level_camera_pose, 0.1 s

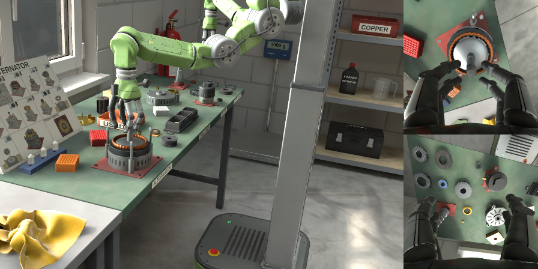R 60 371 2130, 0 100 0, -8 0 -100, 126, tips 18 -74 147, 18 74 147, -18 74 147, -18 -74 147. L -198 478 1288, 0 100 0, 71 -1 -71, 36, tips 19 26 146, 18 -26 147, -18 -26 146, -18 25 147. Base. Camera 614, 3 36 93, 100 -8 0
R515593782500600500492500400126t500500500i500500500m500500500r500500500 L450620572500600500571499429036t500500500i500500500m500500500r500500500 B500500500

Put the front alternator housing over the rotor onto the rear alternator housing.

R515593783 L450618572500600500571500429035r500501500
